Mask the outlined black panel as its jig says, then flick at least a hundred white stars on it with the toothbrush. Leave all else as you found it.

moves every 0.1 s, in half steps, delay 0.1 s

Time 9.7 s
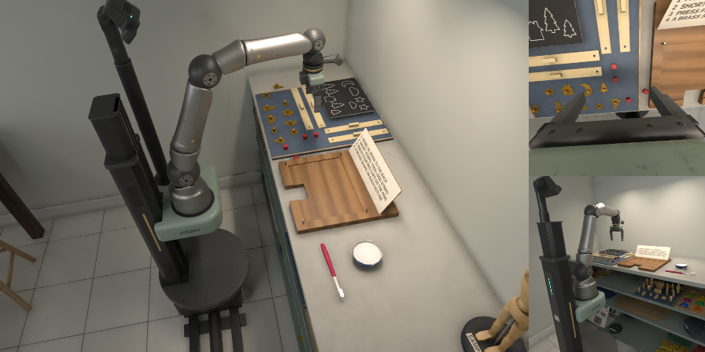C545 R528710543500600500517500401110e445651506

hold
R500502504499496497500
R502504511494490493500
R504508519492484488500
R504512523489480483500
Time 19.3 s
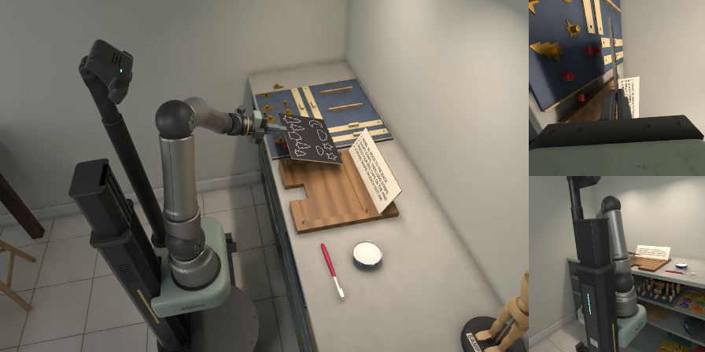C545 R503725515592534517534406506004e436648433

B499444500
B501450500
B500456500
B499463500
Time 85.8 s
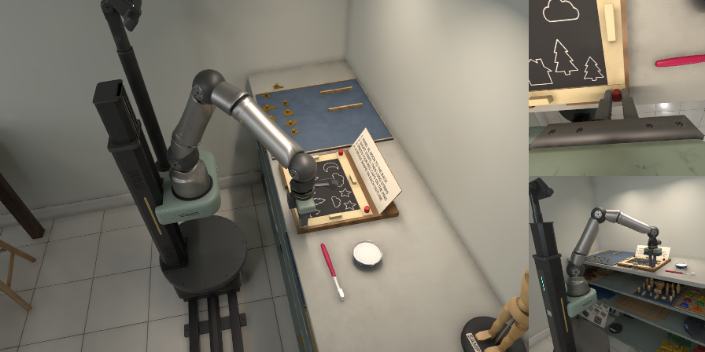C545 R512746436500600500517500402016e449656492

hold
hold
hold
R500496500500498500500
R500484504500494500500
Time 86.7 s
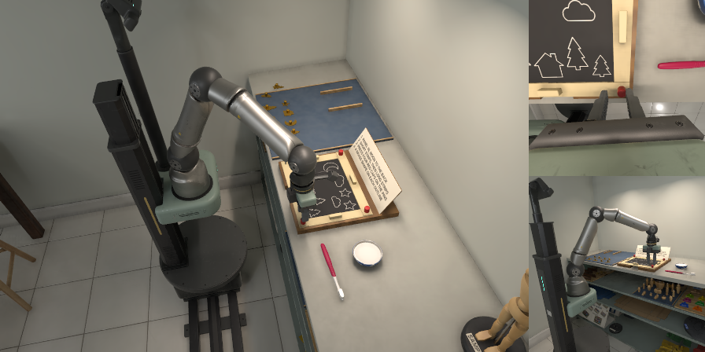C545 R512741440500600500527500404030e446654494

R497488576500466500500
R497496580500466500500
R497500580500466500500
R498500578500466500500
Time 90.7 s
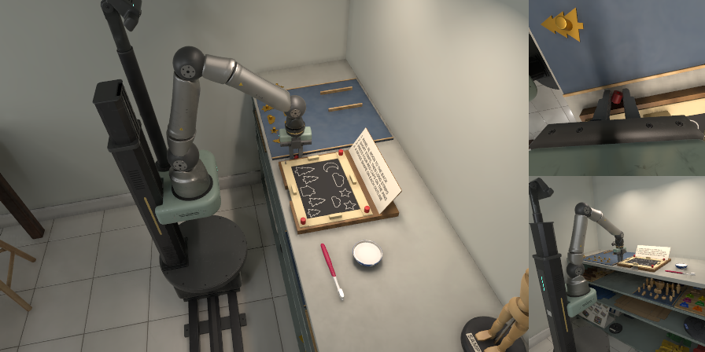C545 R510753516500600500600500504020e433647513

R504484562
R504504562
R503518542502500501500
R503520520
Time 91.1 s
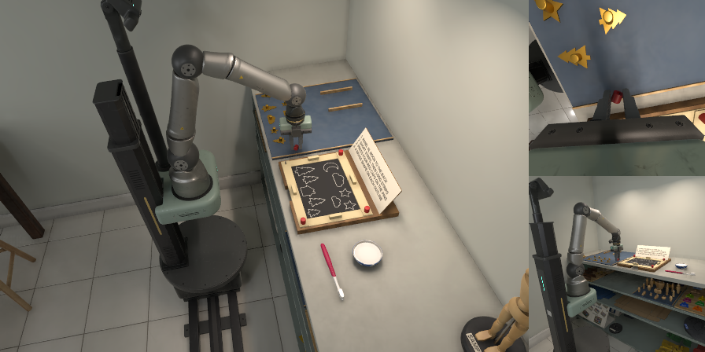C545 R511749528500600500600500504020e433648515

hold
hold
hold
R500500500500500500510
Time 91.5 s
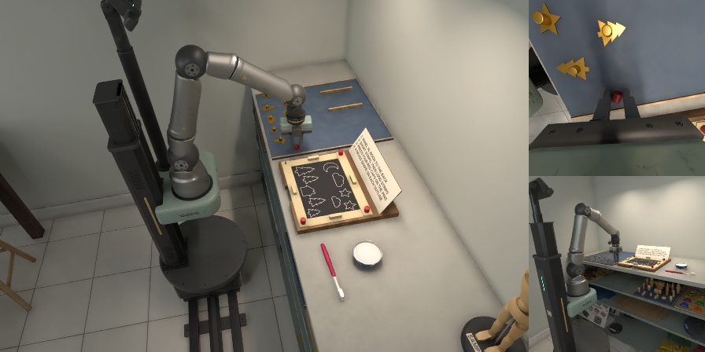C545 R511751529500600501600500504020e434648515

R500502500
hold
hold
hold
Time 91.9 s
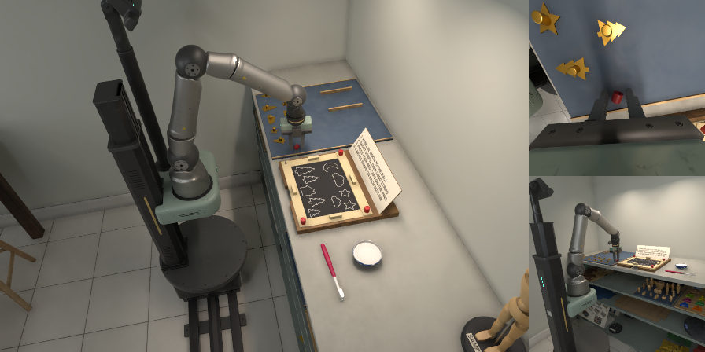C545 R511752529500600501600500504030e434648515

R500500500507504498500
R500498500514510497500
R498498499523514496500
R500500500530516494500
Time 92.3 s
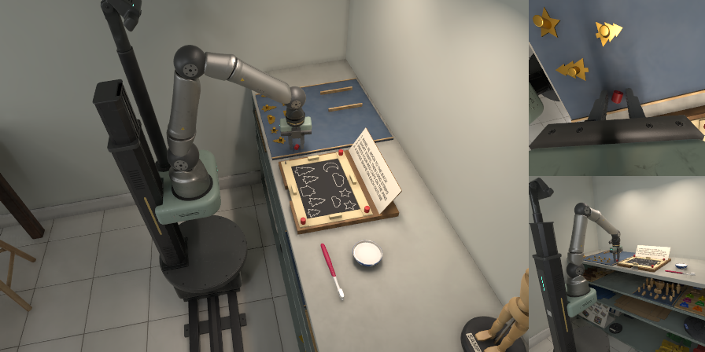C545 R511751530502600508600498499030e433648515

R501498498530518494500
R501498498530518494500
R500498500532518495500
R501498498532518495500
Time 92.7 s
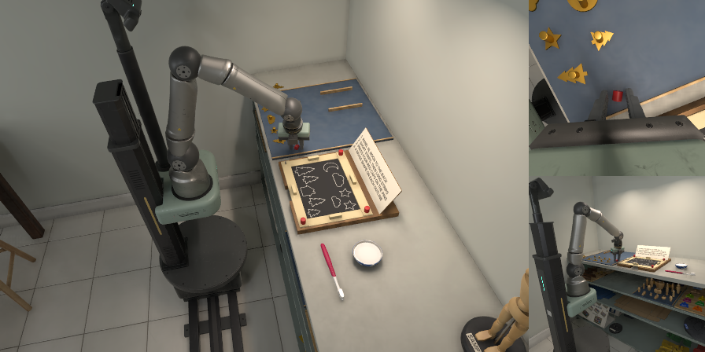C545 R511751529509595530599496484030e430647512

R501498498533518493500
R500498500533518493500
R498500499530516494500
R499500497527516495500
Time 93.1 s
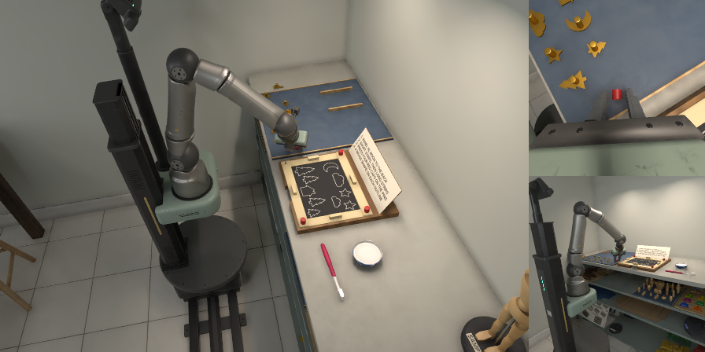C545 R511751529519584551595497470030e429647509

R499500497523514496500
R500500500516510497500
R500500500509504499500
hold
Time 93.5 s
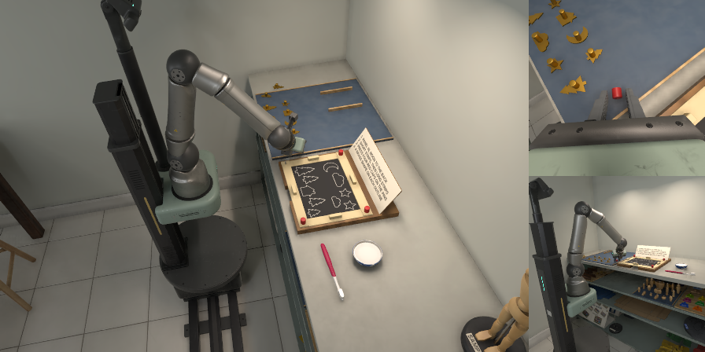C545 R511751529526575561592500461030e429647507

R500500500500500500500
hold
R500500500500500500470
hold
hold
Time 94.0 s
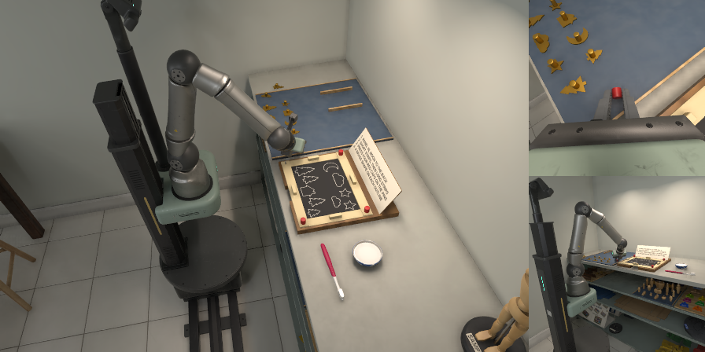C545 R511751529526574562592500461016e430647507

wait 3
R500498500
R500488500495500502500
R500478500490500505500
R498478499482500508500
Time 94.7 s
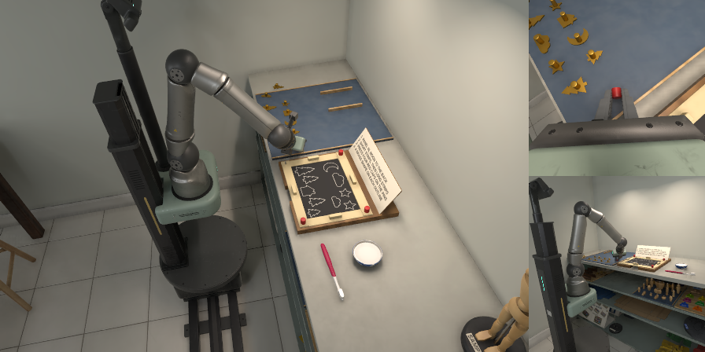C545 R511748529525577559592500461016e427646508

R497480497472498511500
R497482497468498511500
R498484493468500511500
R497484490469500514500
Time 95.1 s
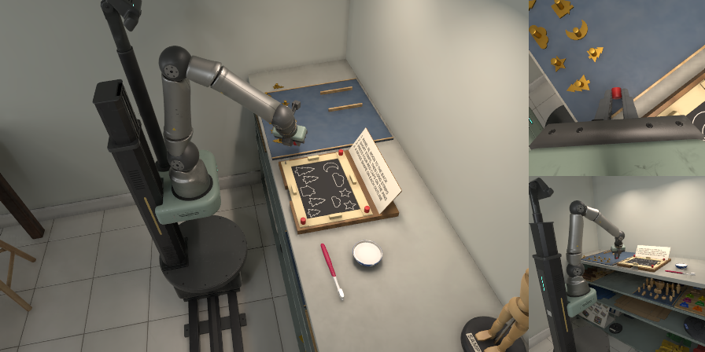C545 R511744528518589543592499461016e423645510

R495486490469498514500
R495488490467498513500
R494490487467500513500
R495492485467500513500
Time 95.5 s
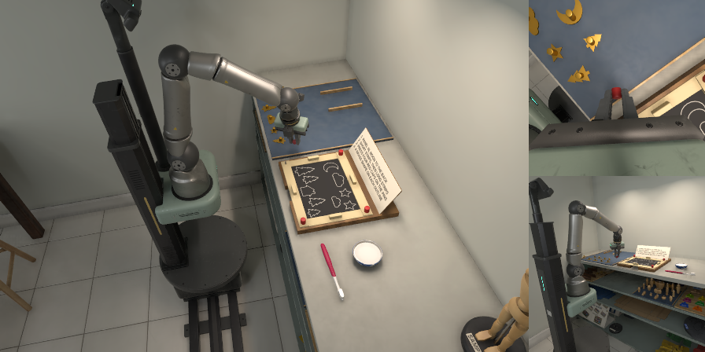C545 R510741525509598520593499462016e423645512

R493494485467498513500
R491496484467498513500
R492496482468500511500
R491498479468500511500
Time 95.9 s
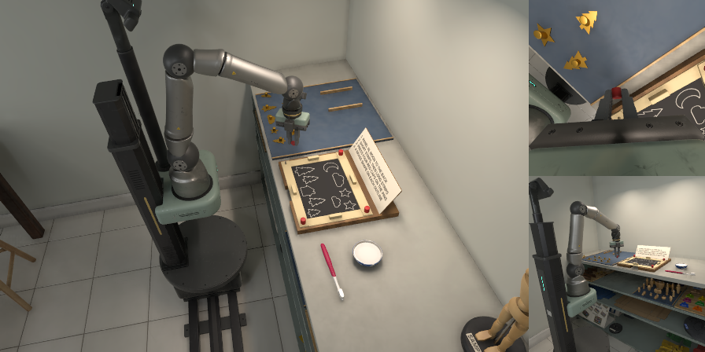C545 R508740522499600495593499463016e426646514

R491498477469498514500
R490500475469498514500
R487500472467500513500
R485500471467500513500
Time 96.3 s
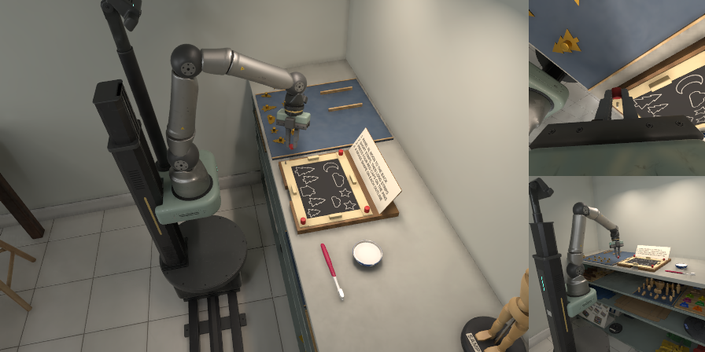C545 R506740516489595471593500464016e431647515

R487502472467500513500
R488502474467498513500
R490502477467498513500
R493502485470500512500
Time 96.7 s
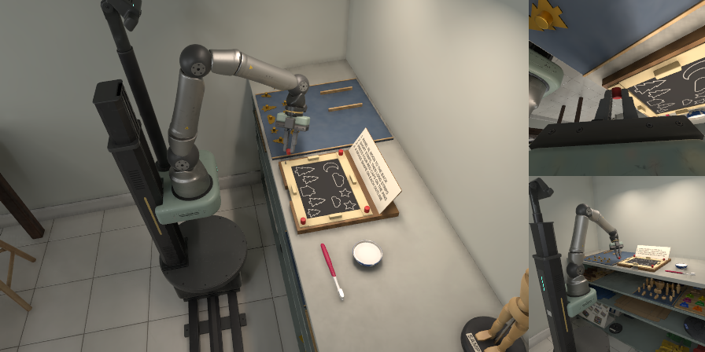C545 R503740510480583448594500465016e437649518

R495504490472500511500
R497504492476498508500
R499502497483498506500
R500500500492500505500
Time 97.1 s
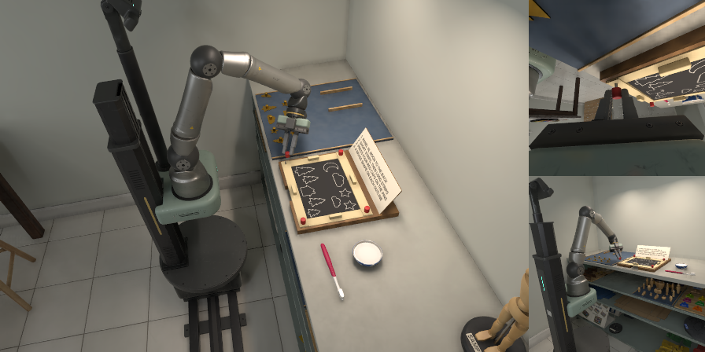C545 R502740508475569432594500466016e444652521

R500500500
hold
hold
R495502490
R491502479
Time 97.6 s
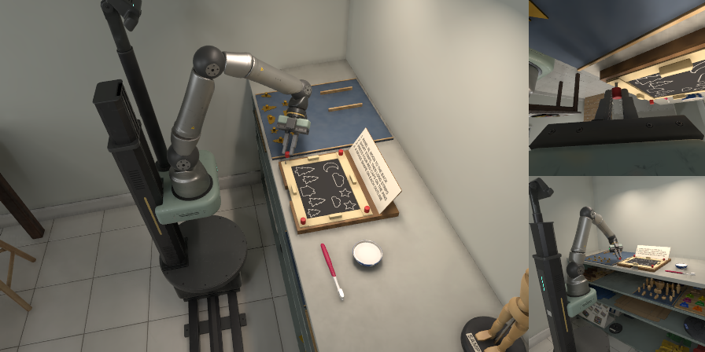C545 R502740508474567431594501466016e445652521

R490504477
R492506482
R495508490
R499510497
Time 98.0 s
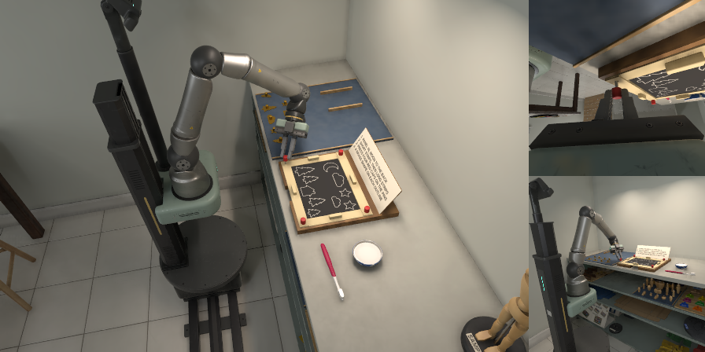C545 R500741503474567431594501465016e444652520

R502514501
R500514500
hold
R499502502
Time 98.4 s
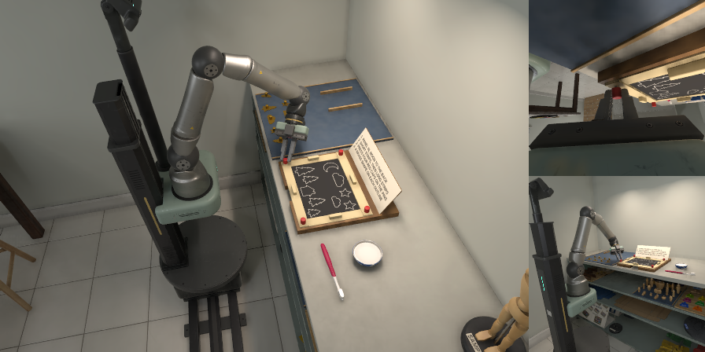C545 R500744503474567431594500466016e445652521

hold
hold
R498508499
R498514499
R498518499
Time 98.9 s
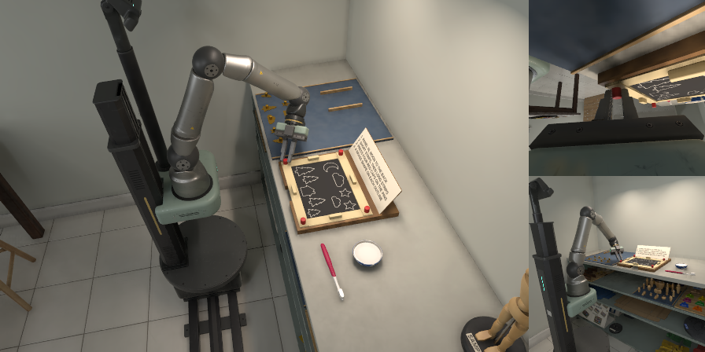C545 R500745503475567431594500466016e446652521

R498522499
hold
hold
R498518499
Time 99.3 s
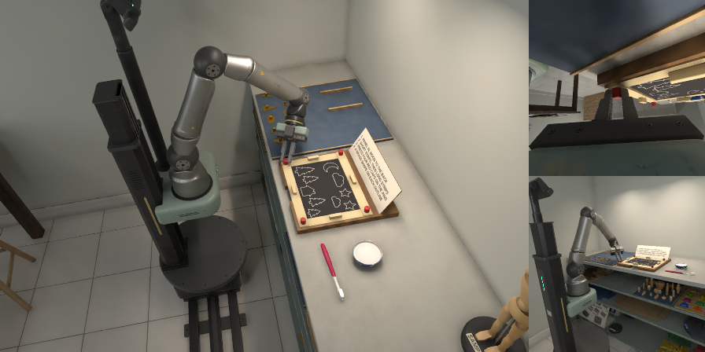C545 R500745503474566429594500466016e447653521

R498512499
R497510501
R497506501
hold
hold
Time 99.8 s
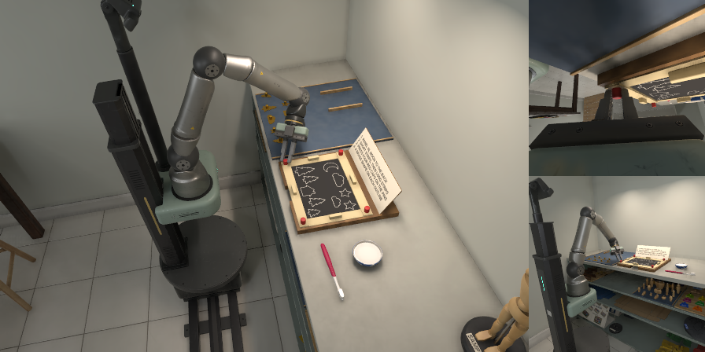C545 R500745503475567430594500466016e446653521

R499504502502502501516
R499500502
R497488507503504499500
R496474511504506495500
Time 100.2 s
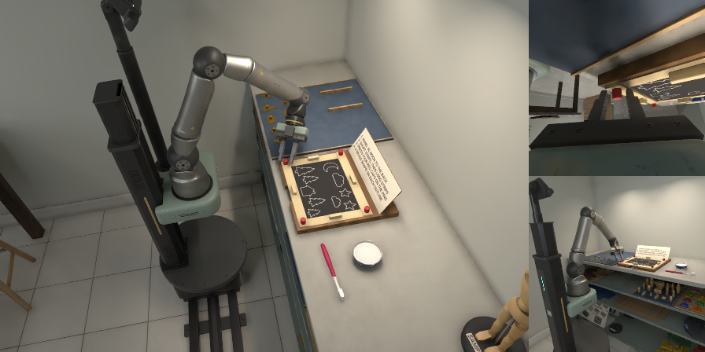C545 R500745504474567431594500465032e446653521

R496476522509514488500
R493484529514522486500
R490490539515526484500
R489490547515526482500
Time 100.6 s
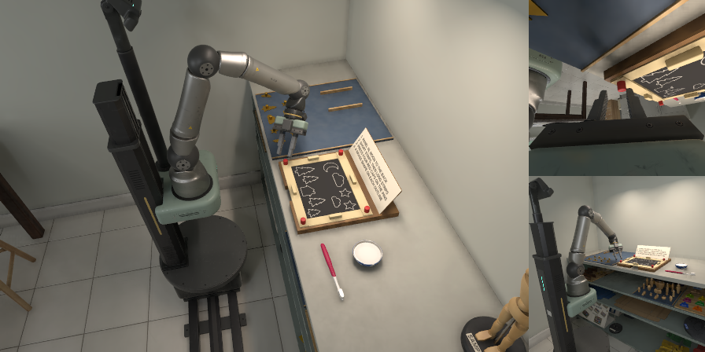C545 R499740509472575440588495453032e441650520

R489494558515526482500
R487500563515526482500
R487502563515526482500
R486502559515528482500
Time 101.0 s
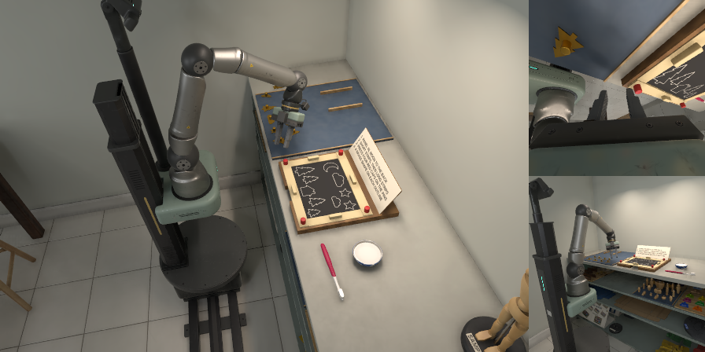C545 R496739520472584453577490437032e437649520

R489502556515528482500
R489502556515526482500
R490504560515526482500
R489504562515526482500
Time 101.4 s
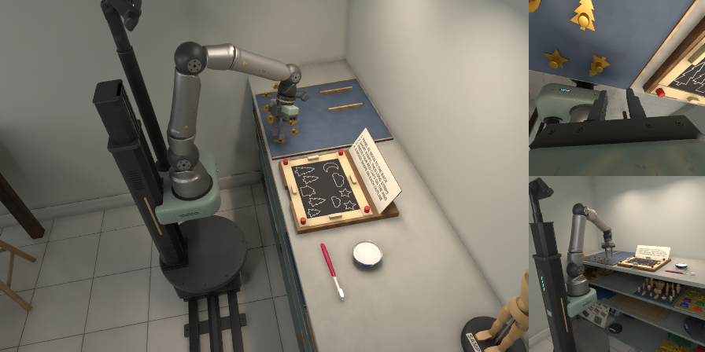C545 R494739533476592468561489422032e432647520

R488504564515526482500
R488504564515526482500
R491508558515526482500
R492512548515526482500
